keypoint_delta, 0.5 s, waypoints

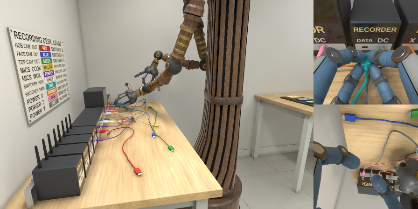R -104 247 1700, -42 91 2, -51 -21 -83, 33, tips 0 -26 163, 147 0 157, 0 27 163, -146 0 157. L -341 365 1493, -91 38 -14, -37 -66 66, 16, tips 0 18 178, 16 1 178, -1 -17 178, -16 0 178. Base. Camera 436, -1 25 97, 100 3 0

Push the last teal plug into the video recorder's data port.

R500500500501501503497499496t500500500i500500500m500501500r500500500 L488510500507512491496492510t500494497i493499496m502508496r507500496 B500500500
